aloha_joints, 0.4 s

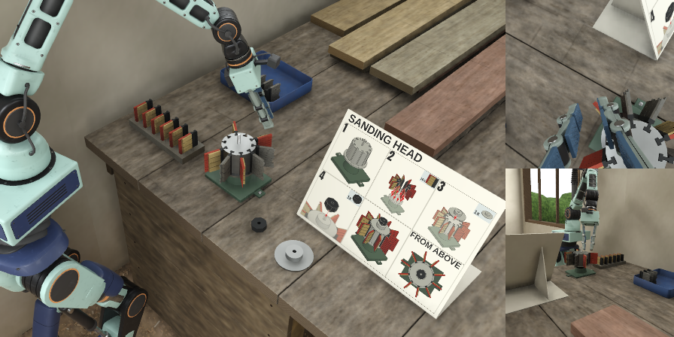R joints 11 34 -32 100 16 31 12, 495 -380 179, 20 -32 -93, -87 -50 -1, 26. Torso joints 365. Base. Camera -578 -928 1105, 65 35 -68, 50 -87 3
[0.200, 0.587, -0.552, 1.737, 0.288, 0.539, 0.213, 0.19, 0.365, 0.000, 0.000, 0.000]

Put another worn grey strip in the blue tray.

[0.241, 0.595, -0.595, 1.798, 0.300, 0.501, 0.253, 0.19, 0.365, 0.000, 0.000, 0.000]
